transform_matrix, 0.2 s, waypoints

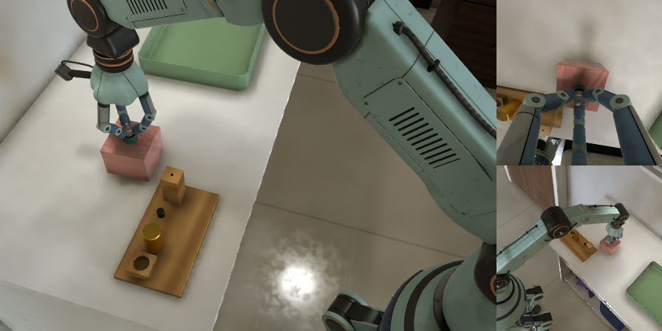R 600 56 103, 0 4 -100, 2 -100 -4, 14, tips 0 -15 145, 12 7 145, -13 8 145. Base. Camera 120 394 733, 32 -51 -80, -81 -59 5
matrix: 1.000 0.016 -0.002 0.600 0.017 -0.999 0.044 0.056 -0.001 -0.045 -0.999 0.103; gripper: 0.014; thumb: 0.000 -0.015 0.145; index: 0.012 0.007 0.145; middle: -0.013 0.008 0.145
base: 0.000 0.000 0.000

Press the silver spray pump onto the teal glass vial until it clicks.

matrix: 1.000 0.017 -0.002 0.600 0.017 -0.999 0.044 0.056 -0.001 -0.045 -0.999 0.091; gripper: 0.017; thumb: 0.000 0.009 0.129; index: -0.018 -0.010 0.120; middle: 0.018 -0.012 0.119
